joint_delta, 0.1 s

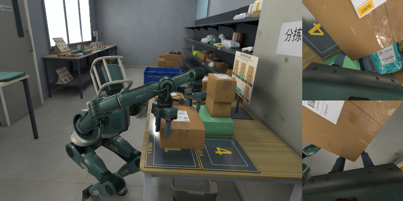R joints 131 22 -108 55 120 -113 -41, 514 -203 892, -2 -5 -100, 96 -29 -1, 45. L joints 124 5 -98 36 113 -115 -71, 545 108 890, 0 3 -100, -97 25 1, 39. Torso joints 21. Base. Camera 859 -883 1307, -48 81 -34, 85 52 3

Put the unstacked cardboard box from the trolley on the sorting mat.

R499509509545508519518493 L496506509549509521540493 B500500500
